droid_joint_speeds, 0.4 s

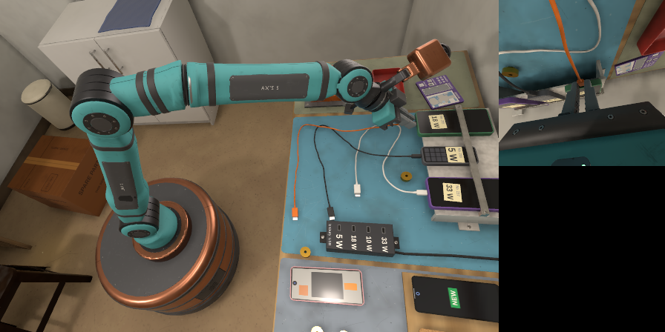R joints -4 20 89 -25 30 34, 990 25 889, 69 -15 -71, 22 98 0, 11. Camera 690 -446 1568, -17 52 -84, 97 -7 -24

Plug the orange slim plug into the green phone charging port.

[0.00, 0.02, -0.03, 0.01, 0.01, -0.01, 1.00]
